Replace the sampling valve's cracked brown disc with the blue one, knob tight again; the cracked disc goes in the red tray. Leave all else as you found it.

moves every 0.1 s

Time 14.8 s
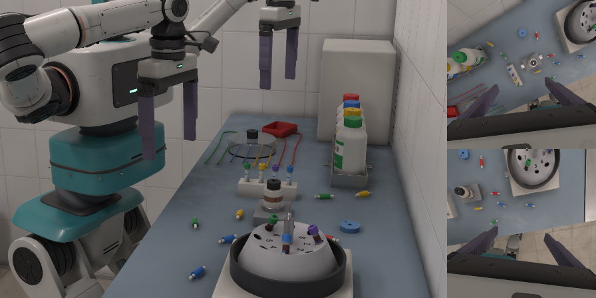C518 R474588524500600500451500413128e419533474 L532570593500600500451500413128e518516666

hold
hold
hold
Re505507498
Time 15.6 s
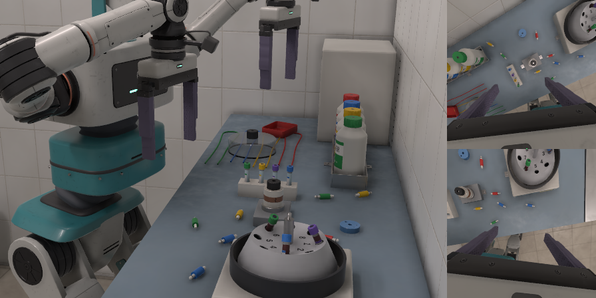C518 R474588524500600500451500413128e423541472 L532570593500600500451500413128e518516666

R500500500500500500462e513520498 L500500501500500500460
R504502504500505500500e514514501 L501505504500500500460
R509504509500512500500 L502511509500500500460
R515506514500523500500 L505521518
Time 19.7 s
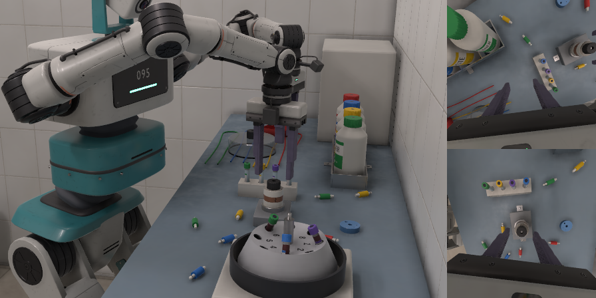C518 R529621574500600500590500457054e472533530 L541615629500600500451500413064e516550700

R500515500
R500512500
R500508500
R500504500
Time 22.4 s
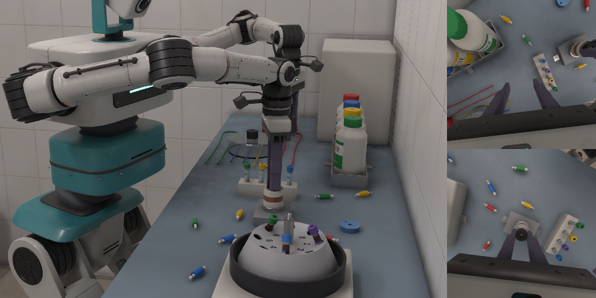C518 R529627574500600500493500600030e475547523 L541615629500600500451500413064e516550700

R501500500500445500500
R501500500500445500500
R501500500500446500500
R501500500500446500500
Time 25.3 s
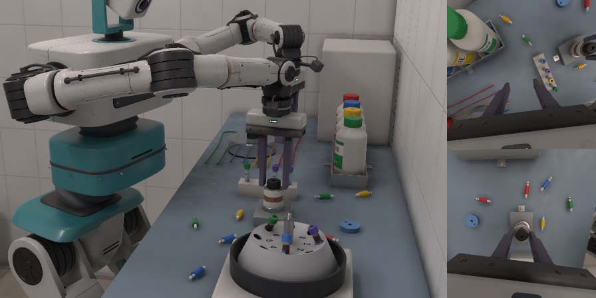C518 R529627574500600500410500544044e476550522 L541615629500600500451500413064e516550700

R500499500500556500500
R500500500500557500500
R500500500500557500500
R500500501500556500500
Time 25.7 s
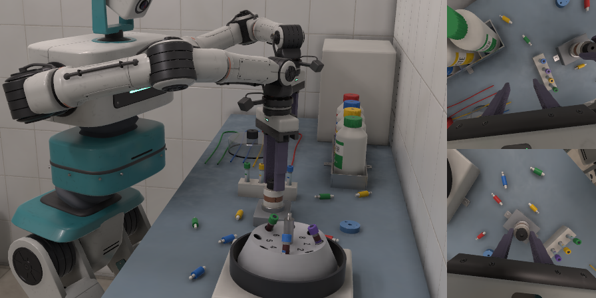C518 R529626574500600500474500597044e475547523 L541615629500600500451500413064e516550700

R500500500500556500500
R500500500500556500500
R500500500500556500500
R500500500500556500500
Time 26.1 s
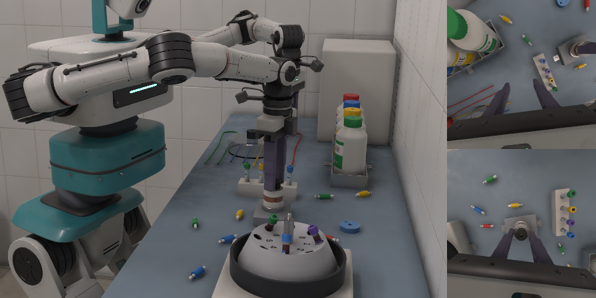C518 R529627574500600500556500583044e475544524 L541615629500600500451500413064e516550700

R500500500499556500500
R500499500500556500500
R500500500500555500500
R500500500500551500500
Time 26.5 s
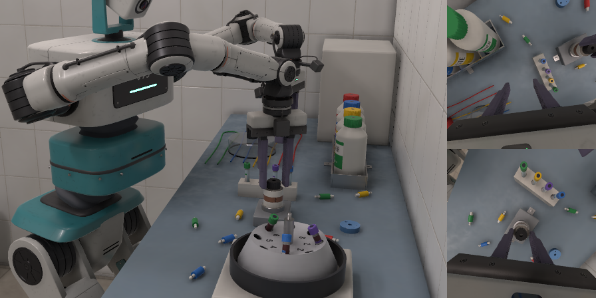C518 R529627574500600500599500515044e474540527 L541615629500600500451500413064e516550700

R500500500500542500500
R500500500500525500500
hold
hold
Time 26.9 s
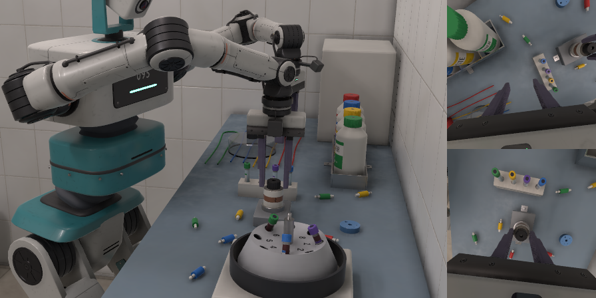C518 R529627574500600500599500484044e474538528 L541615629500600500451500413064e516550700

hold
R500500500500500500460
R500500500500500500460
R500500500500500500460
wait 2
R501500499500500500469
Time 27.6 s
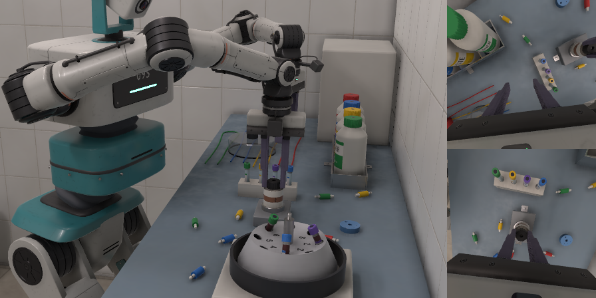C518 R529627574500600500599500484030e474538528 L541615629500600500451500413064e516550700

hold
hold
R500500499500491500500
R500500499500474500500
R500500499500460500500e501504497
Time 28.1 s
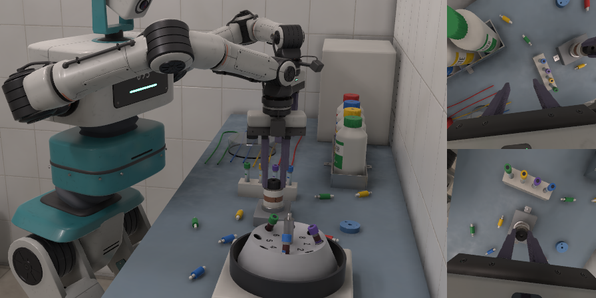C518 R529627574500600500600500510030e474539527 L541615630500600500451500413064e516550700

R500500499500451500500
R500500499500446500500
R500500499500445500500
R500500499500446500500
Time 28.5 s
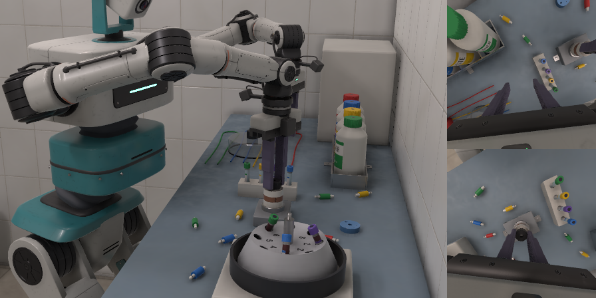C518 R529627574500600500562500578030e475542525 L541615629500600500451500413064e516550700

R501500499500446500500
R501500499500445500500
R501500499500445500500
R501500499500445500500
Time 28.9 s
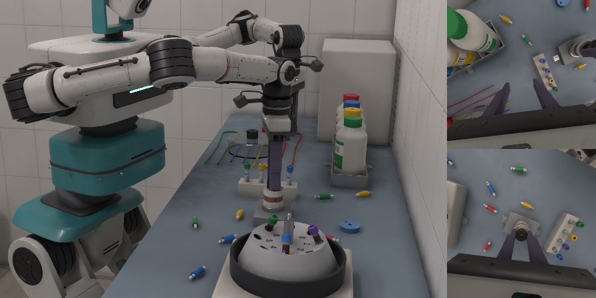C518 R529627574500600500485500599030e475546523 L541615629500600500451500413064e516550700

R501500500500445500500
R501500500500446500500
R501500500500446500500
R501500500500445500500
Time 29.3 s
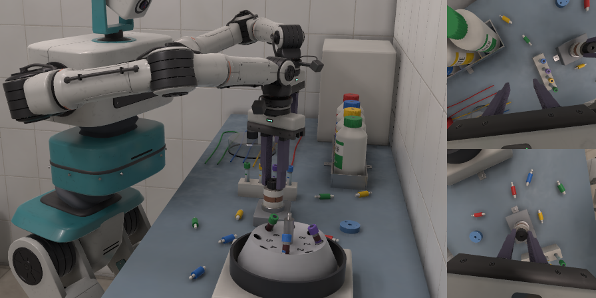C518 R529626574500600499417500556030e476550522 L541615629500600500451500413064e516550700

R501500500500445500500
R500500500500445500500
R500500500500445500500
R500500500500445500500e500502499
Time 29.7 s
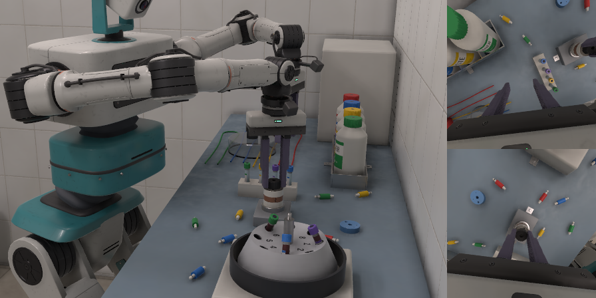C518 R529626574500600500403500477030e476553521 L541615629500600500451500413064e516550700

R500500500500445500500
R500500500500445500500
R500500500500446500500
R500499500500449500500
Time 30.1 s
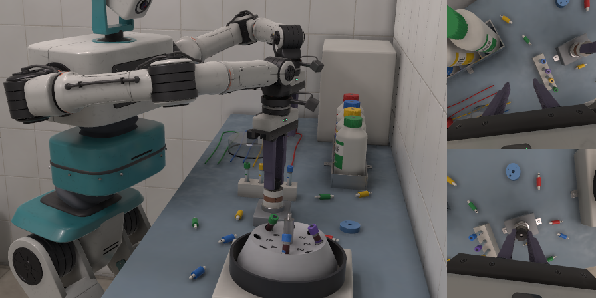C518 R529626574500600500442500418030e476554520 L541615629500600500451500413064e516550700

R500499500500454500500
R500499500500467500500
R500500500500484500500
hold
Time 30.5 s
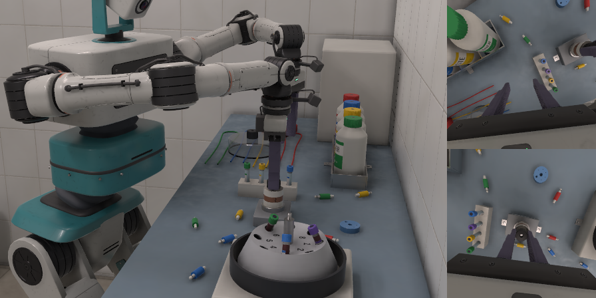C518 R529626574500600500488500401030e476556520 L541615629500600500451500413064e516550700

hold
R500500500500500500514
hold
hold
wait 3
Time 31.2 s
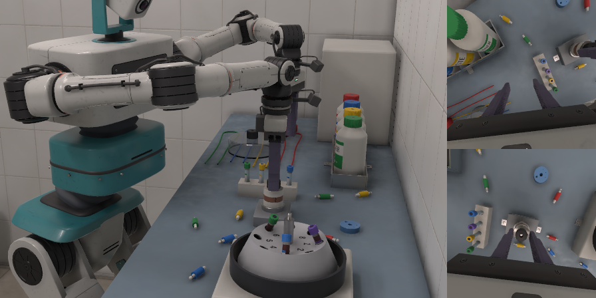C518 R529626574500600500488500401044e476556520 L541615629500600500451500413064e516550700

R500500500500503500500
R500500500500518500500
R500500500500535500500
R500500500500547500500
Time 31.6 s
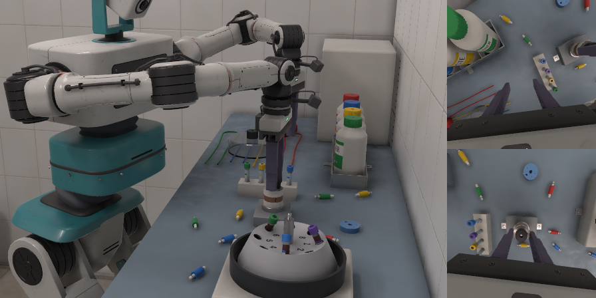C518 R529626574501600500462500408044e476555520 L541615629500600500451500413064e516550700

R499500500500553501500
R499500500500555500500
R500500500500556500500e499491502
R501499500500556500500
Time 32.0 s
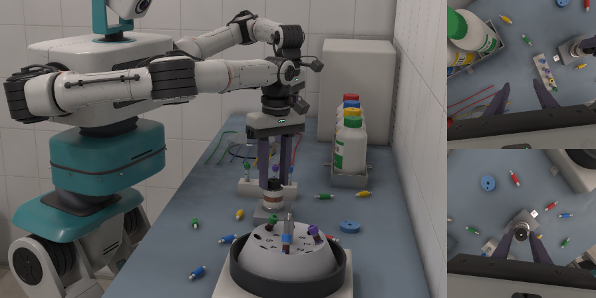C518 R529626574500600500406500465044e476553521 L541615629500600500451500413064e516550700

R501500500500556500500
R500500500500557500500
R500500500500557500500
R500500500500556500500
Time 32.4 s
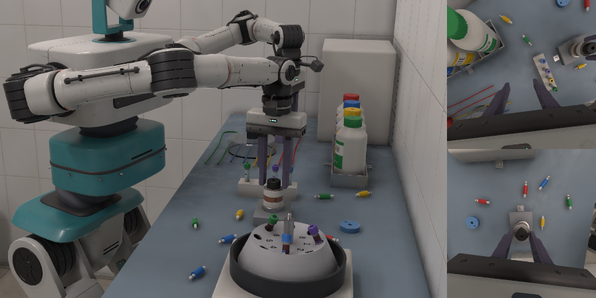C518 R529626574500600500412500548044e476550522 L541615629500600500451500413064e516550700

R500500499500556499500
R500499500500556499500
R500500500500556500500
R500500500500556500500
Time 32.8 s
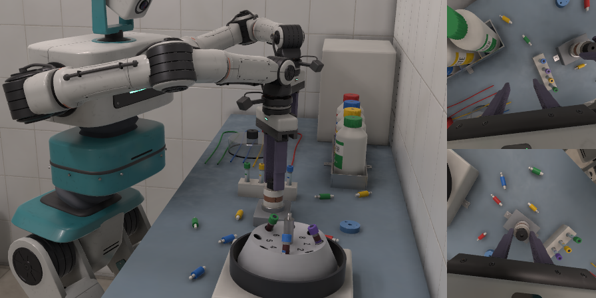C518 R529626574500600500477500597044e475547523 L541615629500600500451500413064e516550700

R500500500500556500500
R499500500500556500500e498489505
R500500500500557500500
R500500501500557500500
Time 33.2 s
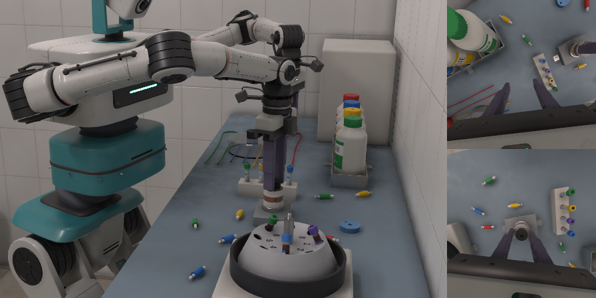C518 R529626574500600500558500581044e475543525 L541615629500600500451500413064e516550700

R500500500500555500500
R500500499500550500500
R500500500500542500500
R500500501500525500500
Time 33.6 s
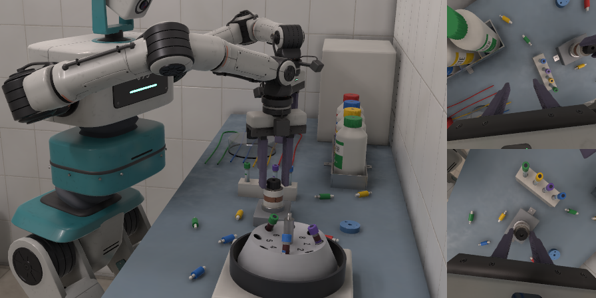C518 R529626574500600500596500526044e474540527 L541615629500600500451500413064e516550700

hold
R500500500500501500500
hold
R500500500500500500460
R500500500500500500460
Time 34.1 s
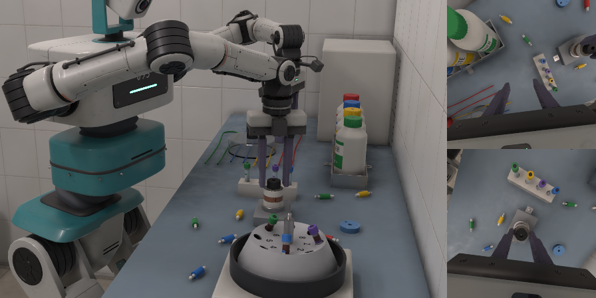C518 R529626574500600500599500512044e474539527 L541615629500600500451500413064e516550700

R500500499500500500460
R500500499500499500462
hold
R500500500500500500500
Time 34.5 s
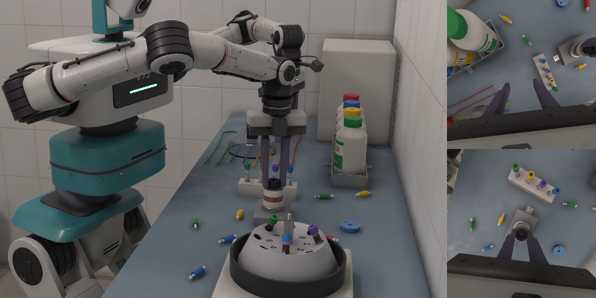C518 R529626574500600500599500513030e474539527 L541615629500600500451500413064e516550700

R500500500500498500500
R500500500500483500500
R500500499500466500500
R500500499500455500500
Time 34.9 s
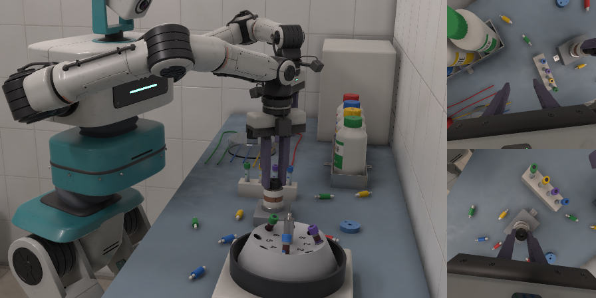C518 R529626574500600500589500545030e474541526 L541615629500600500451500413064e516550700

R500500499500449500500
R500500499500446500500
R500500499500445500500
R500500499500445500500
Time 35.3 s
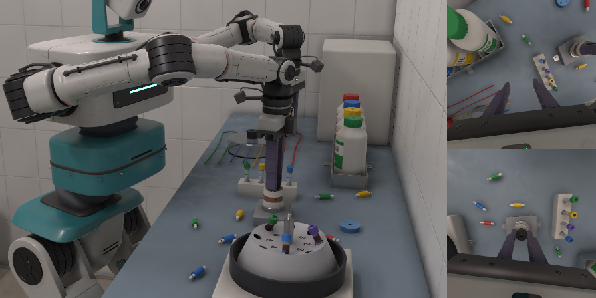C518 R529626574500600500528500596030e475545524 L541615629500600500451500413064e516550700

R500500499500445500500
R500500499500445500500
R500500499500446500500e501504498
R500500499500446500500
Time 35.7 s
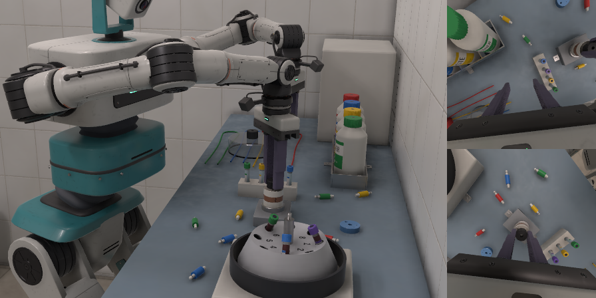C518 R529626574500600500458500591030e476548522 L541615629500600500451500413064e516550700

R500500499500445500500
R500500499500445500500
R500500499500445500500
R500500499500445500500
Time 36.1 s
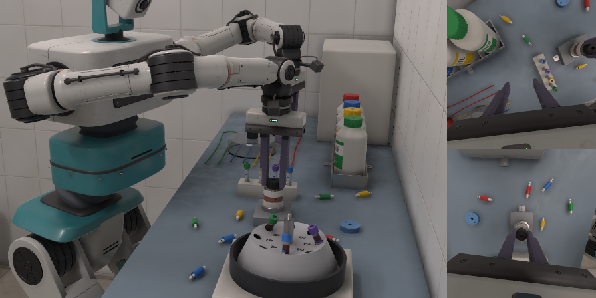C518 R529626574500600500402500520030e476551521 L541615629500600500451500413064e516550700

R500500499500446500500
R500500500500446500500
R500500500500445500500
R500500500500445500500
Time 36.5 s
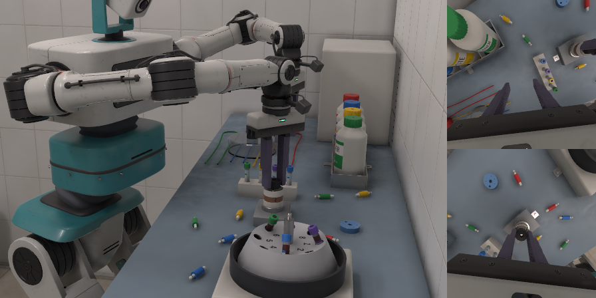C518 R529626574500600500419500442030e476554520 L541615629500600500451500413064e516550700

R500500499500445500500
R500500499500445500500
R500500499500446500500
R500500500500451500500
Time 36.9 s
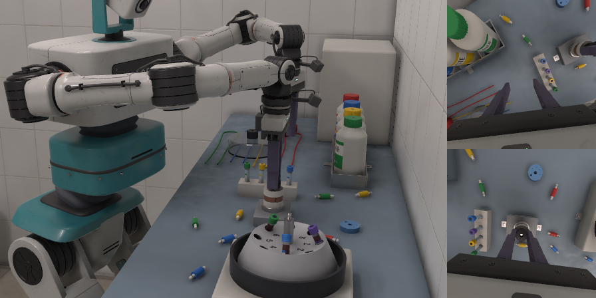C518 R529626574500600500486500401030e476556520 L541615629500600500451500413064e516550700

R500500500500459500500
R500500500500476500500
R500500499500492500500
hold
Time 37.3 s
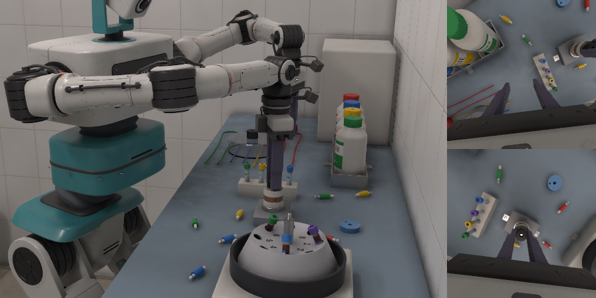C518 R529626574500600500516500401030e477557520 L541615629500600500451500413064e516550700

hold
R500500500500500500514
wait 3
R500500500
hold
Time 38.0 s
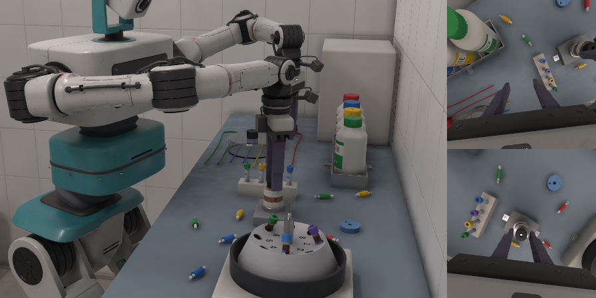C518 R529626574500600500516500401044e477557520 L541615629500600500451500413064e516550700

R500500500500510500500
R500500500500527500500
R500500500500541500500e499493501
R500500500500550500500
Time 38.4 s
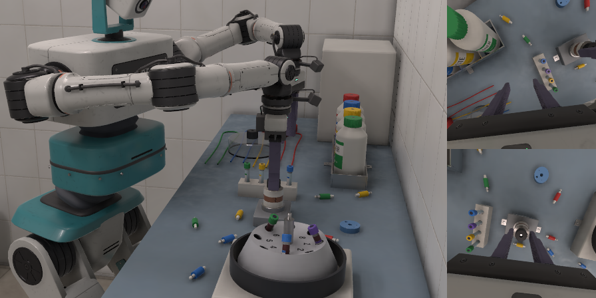C518 R529626574500600500489500401044e476556520 L541615629500600500451500413064e516550700

R500499501500555500500
R500500500500556500500
R500500500500556500500
R500500500500556500500
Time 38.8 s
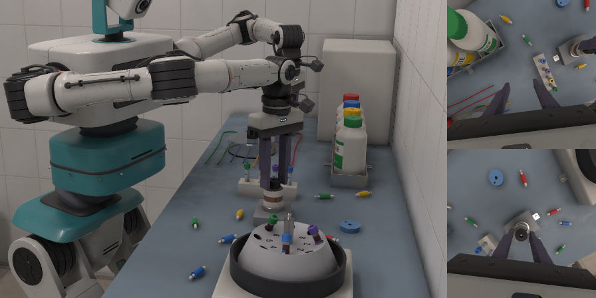C518 R529626574500600500414500449044e476553521 L541615629500600500451500413064e516550700

R500500500500556500500
R500500500500556500500
R500499500500557500500
R500500500500557499500
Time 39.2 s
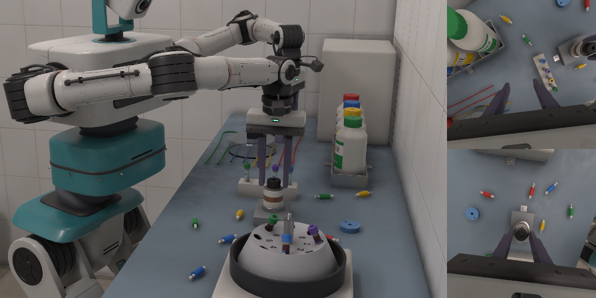C518 R529626574500600500405500531044e476551522 L541615629500600500451500413064e516550700

R500500500500556499500
R500500500500556500500e498491502
R500500500500556500500
R500500500500556500500
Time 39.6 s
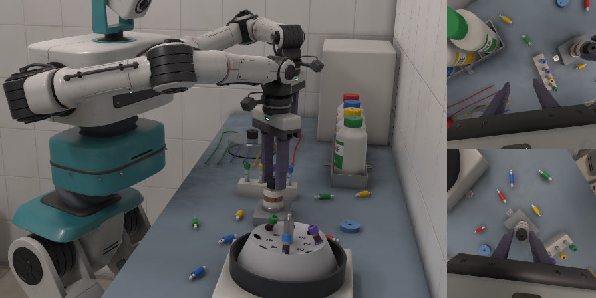C518 R529626574500600500461500592044e476548523 L541615629500600500451500413064e516550700

R500500500500556500500
R501499500500556500500
R500500500500556500500
R500500500500557500500e497488505
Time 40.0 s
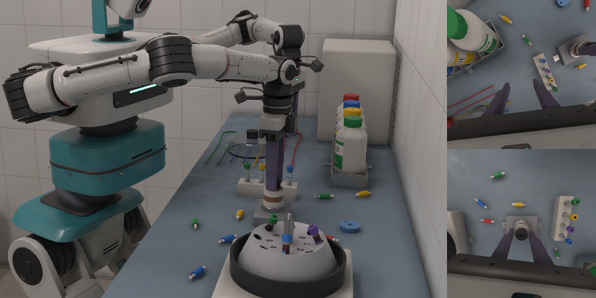C518 R529626574500600500543500590044e475545524 L541615629500600500451500413064e516550700

R500500500500553500500
R500500500500547500500
R500500500500534500500
R500500500500516500500
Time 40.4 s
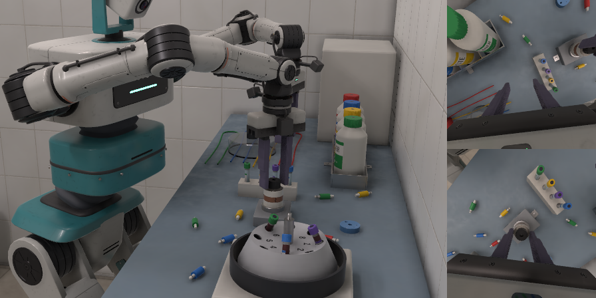C518 R529626574500600500590500543044e474541526 L541615629500600500451500413064e516550700

hold
hold
R499500500500500500460
R500500500500500500460
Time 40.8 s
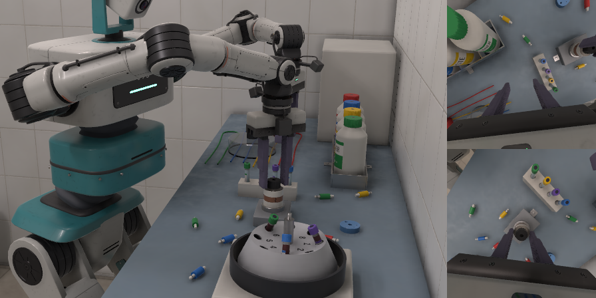C518 R529626574500600500592500539044e474541526 L541615629500600500451500413064e516550700

R500500500500500500460
R500500500
R500500500500500500460
R500500500500500500490
